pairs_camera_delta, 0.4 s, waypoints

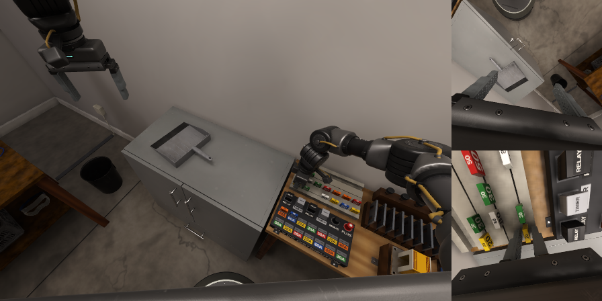R 314 144 862, 0 62 79, -51 68 -53, 21. L -314 -140 488, 0 62 79, -100 4 -3, 110. Base. Camera 806, 0 -62 -79

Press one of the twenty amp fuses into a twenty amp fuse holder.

R: position x=+0 y=+0 z=+0 rotation rx=-0.1 ry=+0.0 rz=+0.0 grip=-21 | L: position x=+0 y=+0 z=+0 | base forward=+0 left=+0 turn_left=+0.0
